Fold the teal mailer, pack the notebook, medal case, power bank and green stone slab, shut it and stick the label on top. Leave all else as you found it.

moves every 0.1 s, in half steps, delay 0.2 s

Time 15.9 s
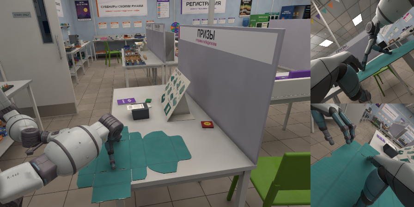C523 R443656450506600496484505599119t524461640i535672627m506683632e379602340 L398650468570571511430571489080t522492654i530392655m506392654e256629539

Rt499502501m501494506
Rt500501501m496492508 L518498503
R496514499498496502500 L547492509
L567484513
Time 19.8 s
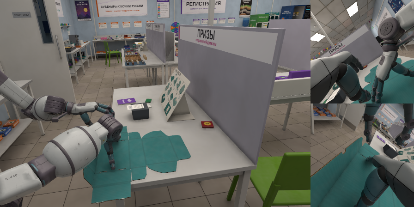C523 R443656450505600497484504599119t521461640i535667631m505682634e379602340 L431619473558581510420559487080t521492653i530392655m506392654e299627541

R533452445501528525500t500523506i497467511m500455510 L505506493499508504500t500496500i500503500m500504500
R554462421507546538500t500513501i499484502 L507510483500516510500t500497500i500504500
R566470405510556545500t500508500i500489500m500492500 L511518474501528516500i500501500
R564476402512558545500t500504500i500495500m500492500e492484460 L513524466500536520500t500492500i500505500m500503500
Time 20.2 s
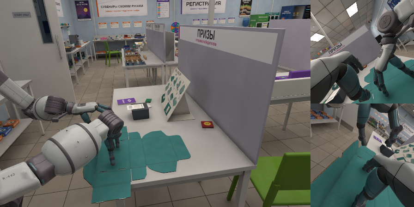C523 R445649446497600498492502600109t521493653i530622654m506624654e380600337 L432619473558581509420558489072t522488653i530395655m506397654e299627542

R562478402512558545500t500504500i500495500m500490500e492484460 L516526462500540522500t500499500i500501500m499500500
R562478402512558545500t500506499i500496500m500495500e493486462 L514526462499542524500m500499500
R563480406512556545500t500501499m500496500 L511534463500544522500t500503500
R566480413512556545500t500502500 L509540463500544518500
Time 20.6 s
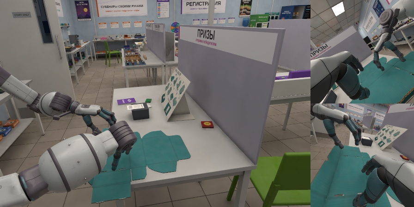C523 R458642425465593516536498593087t521504654i530611654m506611655e378596328 L434624465546589497412546511065t522484654i530398655m505399655e309617552

R566482432510558545500t500504500i500496500 L505550464501544515500
R561486449510558545500t501514500i500491500m500496499 L501556465502544511500
R556490464508558544500t501500500i500500501m500499500 L498560471500542508500
R550494473508558544500t500497500i500504500m500501500 L497558475500536508500
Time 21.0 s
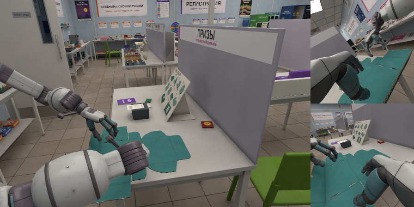C523 R470637410449576540569509572078t521508653i530606654m506608655e378594325 L435633457532594487414535538068t522486654i530398655m506398654e318608559

R549494481508558544500 L495548483499522506500
R549494487508558542500e498496491 L495538493e505492505
R551494492508558542500t500499500 L496530499
R548492493508558544500 L500522500
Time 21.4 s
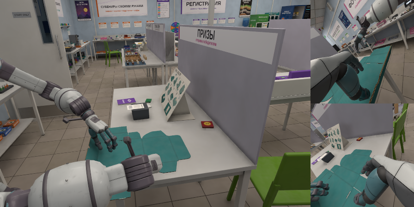C523 R481634406449556565586531541079t522509653i530608655m506608654e378594324 L434643452525595483422531555068t522486654i530398655m506398654e322604561

R550494494508558544500 L500518500
R550496496506558544500 L500514500
R545500501506558542500 Lt500501500
R537510509506552540500
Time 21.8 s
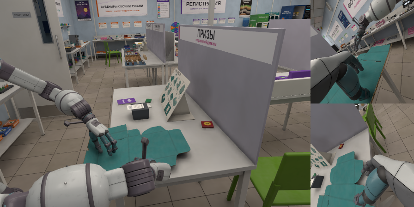C523 R492632405465538586582556509080t522508653i530608654m506608654e378593324 L434647452525595482422531555068t522485653i530398655m506398654e322604560

R519538526505534525500 L500504500
R506558542
R499552535 Lt500502500
R501522516
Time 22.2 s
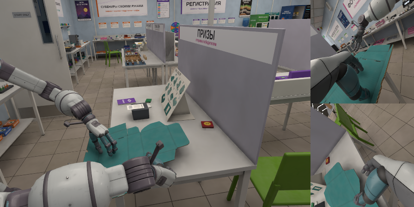C523 R499634407484529594568573489080t522508653i530608654m506608654e378593325 L434647452525595482422531555067t521485653i530398655m506398654e322604560

hold
hold
hold
Lt499502500
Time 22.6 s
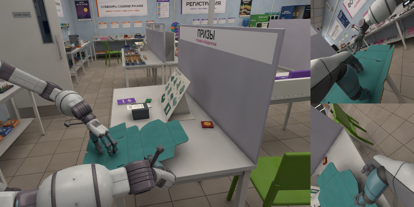C523 R499640411485529595567573489080t522508653i530608654m506608654e379596329 L434647452525595482422531555068t522486653i530398655m506398654e322604560

hold
R502502502
Lt499503499
hold
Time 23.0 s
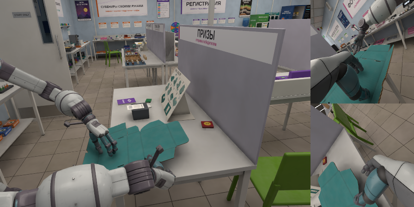C523 R498640411485529594567573488080t522508653i530608654m506608654e378596329 L434647452525595482422531555068t521486653i530398655m506398654e322604560

hold
Lt500503500
R499500506e502494498
R496500532e505498505
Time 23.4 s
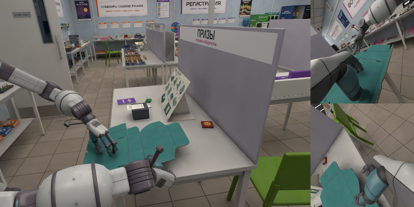C523 R499641412485529594567573489080t522508653i530608654m506608654e379596329 L434647452525595482422531555068t521486652i530398655m506398654e322604560

R492500562 Lt500503501
R486504583
R486500581 L502502502500502500500
R489500557 L507502504504510503500
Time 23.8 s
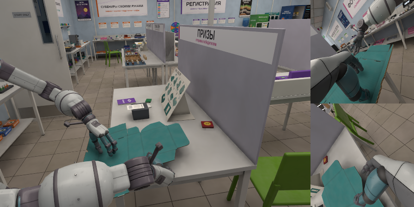C523 R498641417485529594567573489079t522508653i530608654m506607654e379596330 L434647452525595482422531555068t521486653i530398655m506398654e322604560

R491500533502498500500 L513502507509518508500
R494502511502496500500 L526502513517532516500t498502500e567450503
R495502503 L533500517522542523500e587442493
R496502497500496500500 L540500516524550525500t497500500e600436481
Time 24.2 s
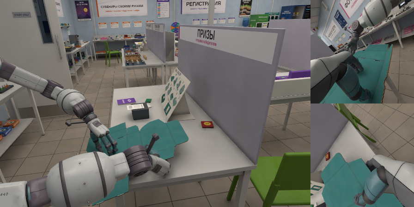C523 R495640430484529594567573489080t522508653i530608654m506608654e380598335 L435648453520597484426525562070t523488653i530398655m506398654e329598562

R496502497500496500500 L537504518522548525500t498497500i500501500m500501500
R496502499502496500500 L526510511515536517500t499493500i500504500m500502500
R496502499502496500500 L513518507508518510500t500491499i500506499m500502500
R492494498502494498500i500499500 L504520503503506505500t500501500i500499500m499498501
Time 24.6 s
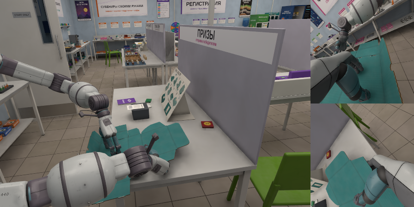C523 R494640430482528594568573491080t522508653i530609654m506608654e380598335 L441647456504600495445506583070t521488653i530398655m506399654e343589559

R488486500503492494500 L500520502m499497501
R484474499504488489500 L500520502i500495500m499497501
R476466497506484481500
R466460497509482473500i500497501 Lt498504500i500495500m499496501
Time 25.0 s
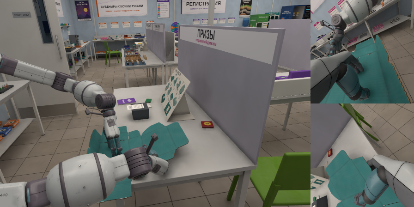C523 R492639429478527594570572496081t522508653i530610654m506608654e379599334 L442648457499600499452501587064t522484653i530401655m506400654e348587556

R454462497512484468500i500496501
R444468497512486462500i500495501e444530452
R436474496512486458500i500494500e434536452 Lt498504500i501497500m500495502
R432484495511488455500e427540459 Lm500495502
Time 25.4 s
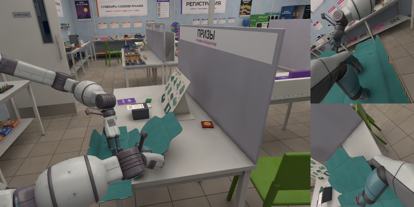C523 R484631428473526593582557508081t522508653i530611655m506608654e371603326 L442648457499600499452501587066t522485653i530398655m505399654e348587556

R427496496511490453500e421546468 Lt497505500m500494502
R427506496507490453500i500496500 Lt497505500i500501500
R428518494503492452500 Li499502500
R436530496499496453500 Lt497506500m500493502
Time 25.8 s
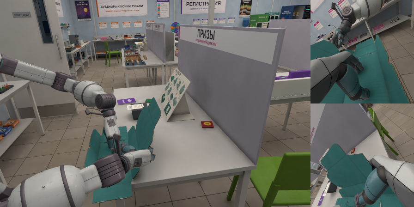C523 R472628427474529592594531516080t522508653i530608655m506608654e360609320 L442648457499600499451501587067t522485653i530395654m506400654e348587556

R443544499494500456500
R458550506491506464500 Li500501500
R469552510486512469500 Lt497506500m500492502
R481550513481518474500
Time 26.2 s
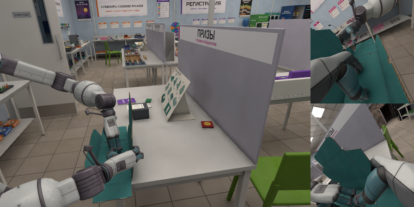C523 R459633426482537591598500519080t522508653i530608654m506608654e344617317 L442648457499600499451501587067t522485653i530397654m506399654e348587556

R487548516478520477500i500498501
R492540519477522483500e457538532
R496536520478522488500e438566576 Lt497505500m499491502
R501534516481520492500i500499500e443564581
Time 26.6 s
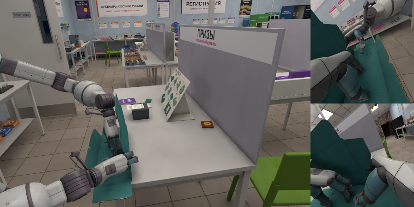C523 R455643427500550587598482510079t522508653i530607655m506608654e335621315 L442648457500600499451501587068t521487653i530398655m506399654e348587556

R502532509e468536549
R504532503i500500499e488514518 Lm500490501
R504536501i500501500e497504506 Lt498503500
R504538503t494499500i500501500e497504504
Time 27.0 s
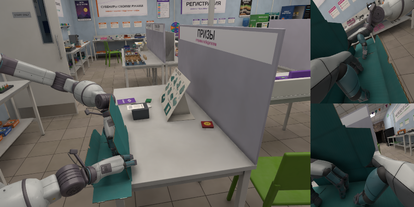C523 R456649429514559580597477500078t525508653i530606655m506608654e326630327 L442648457500600499451501587069t520488653i530398655m505398654e348587556

Rt491498500i500501500e495504505 Lt499503500m500493502
Rt488498499 Lm500494502
Rt486498499 Lt500502500m500495502
Rt484497499i499499500
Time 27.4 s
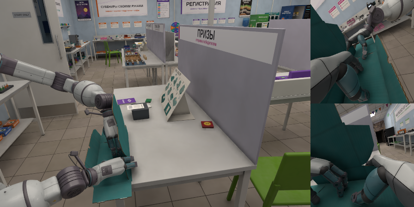C523 R456651428513560579597478501079t531509654i530608655m506609654e327630326 L442648457500600499451501587071t520488653i530398655m505395654e347587556

R500528508498502498500t482497499 Lm500496501
R502514509t480497499m500499501 Lt501502500
R502500509t479497499i499499500 Lm501497501
R506496511t477497498 Lt501501501
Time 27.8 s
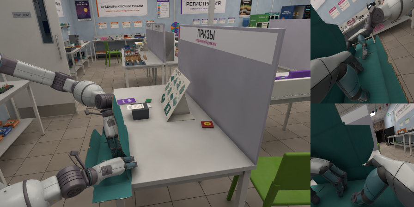C523 R456650428513560579598478501079t530509653i530608655m506609654e326630327 L442648457500600499451501587071t520488653i530398655m505395655e347587556

R510500510499500496500t480498498m500499500 Lm500497502
R509512508t482499498 Lt501500501m500498502
R507522504497498493500t483500498
R504534503t484502498i502499500
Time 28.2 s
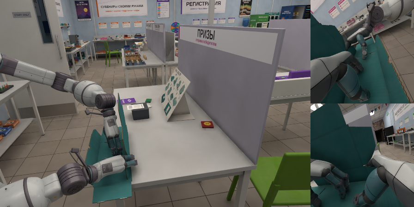C523 R456649430512559580598479500082t522506653i528608654m506608655e326631328 L442648457500600499451501587071t521488654i530398655m506396655e348587556

R504542501t483503498m500500499 Lt501499500m499498501
R502542502t482504498i502500500
Rt480504498 Lt501499499
Rt478504498 Lm500500501
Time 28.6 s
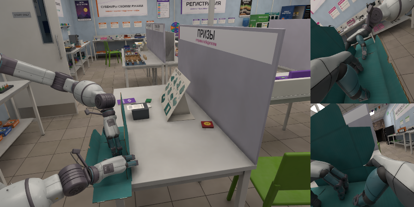C523 R457649430511559580598479501083t524505653i530608654m506608655e328630327 L442648457500600499451501587070t521487654i530398655m506396655e348587556

Rt477504497
Rt476505497m500501500 Lt502498500m500501500
Ri499499500 L499508504502498502500t501496500i500503500m500504500
Rt475506497 L493482513498492502500t501494500i500505500m500506499
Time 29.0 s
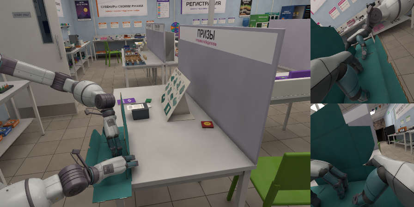C523 R457650429511559580598480502082t526506653i531609654m506608654e328629327 L442648457500600498452502587071t520488653i530398655m505396655e347588556

Rt474506497 L488462532493478496500i500505500
Rt473507497 L485452556486458487500t500496500m501505500
Rt472508497i499498501m500500501 L483466568477444491500t501492500i500505500m501503500
L487482567466444510500t500501500i500501500m500501500
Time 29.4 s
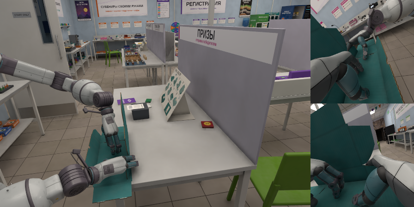C523 R457650429511559580598480502083t526505653i531609654m506609654e328630327 L440644460501600496446504584061t521482653i530402655m505401654e344587560

Rt471508497i499498501 L496494562457448524500t500499500i500502500m500501500e431502539
Rt472508496i499498500 L502504562455452530500t500502500i500499500
L499508565455452532500
L497508565455452532500
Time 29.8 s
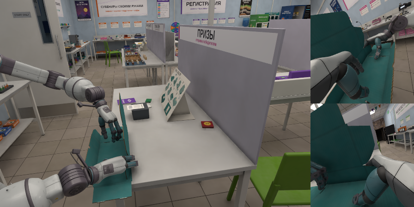C523 R457650429511559580598480502082t525506653i530609655m506609655e328630327 L437638472503597476419516556055t521480653i530405655m506403654e326587571

Rt472510496m500499499 L497508565455450532500
Rt472510496 L498508563455452532500
L498510563455452532500
Ri500499500 L500510563455452532500
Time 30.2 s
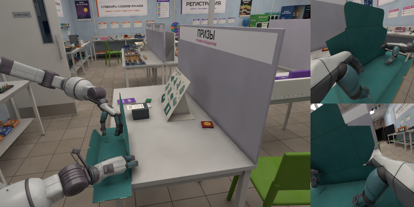C523 R457650430510559580598481501082t524506653i529608655m506608655e328630327 L435638483496585447403509522056t522480653i530404655m506404654e315588577

L503510570455452532500e449492519
Rt472510497i501499500 L511508582455452530500e456488518
L528508587460454529500
Rt472511496 L553512572467464524500
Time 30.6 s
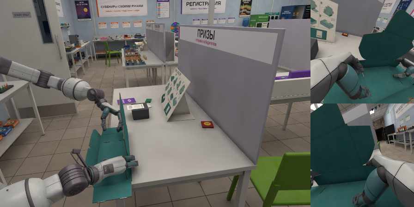C523 R457650430510559580598481501081t524506653i529608655m506608654e328630327 L435638495501563422401488489056t522480653i530404655m506404654e304588580

R505538505 L572512537477476516500
L574514486
L548512452
L503512444
